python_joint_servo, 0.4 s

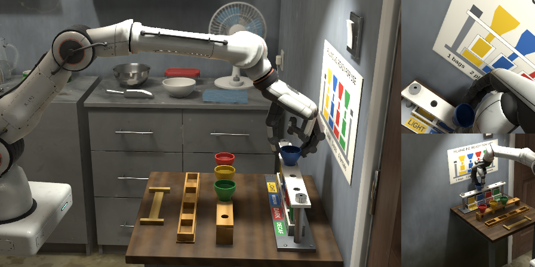R joints -7 34 62 -16 57 -13, 826 106 167, -2 0 -100, 100 9 -3, 49, tips 21 30 177, 34 101 178, 9 101 178, -14 60 82, -31 59 74. Torso joints 375. Base. Camera 754 -1206 694, -12 93 -35, 99 13 1
arm.servo_j([-0.114, 0.598, 1.077, -0.283, 0.987, -0.231])
arm.gripper.move(0.049)
arm.move_thumb(0.021, 0.030, 0.177)
arm.move_index(0.034, 0.101, 0.178)
arm.move_middle(0.009, 0.101, 0.178)
arm.move_ring(-0.014, 0.060, 0.082)
arm.move_little(-0.031, 0.059, 0.074)
torso.move(0.375)
base.move(0.000, 0.000, 0.000)

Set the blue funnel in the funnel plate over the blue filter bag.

arm.servo_j([-0.114, 0.596, 1.077, -0.283, 0.987, -0.230])
arm.gripper.move(0.050)
arm.move_thumb(0.022, 0.029, 0.177)
arm.move_index(0.034, 0.102, 0.178)
arm.move_middle(0.009, 0.102, 0.178)
arm.move_ring(-0.014, 0.061, 0.082)
arm.move_little(-0.030, 0.059, 0.074)
